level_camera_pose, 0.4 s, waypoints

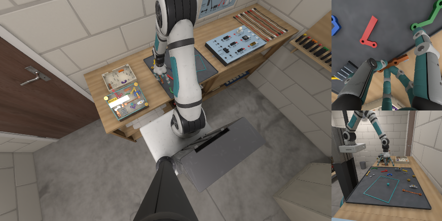R -43 766 595, 0 100 0, -87 0 -50, 9, tips 0 -11 146, 92 -30 144, 8 12 145, -6 10 146, -91 -29 144. Base. Camera 825, 0 93 36, 100 0 0
R489691399500600500413500450009t500500500i500500500m500500500r500500500l500500500 B500500500

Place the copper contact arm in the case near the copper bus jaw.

R461688401502600501412502452000t500517490i498501501m496492495r504483490l502501501
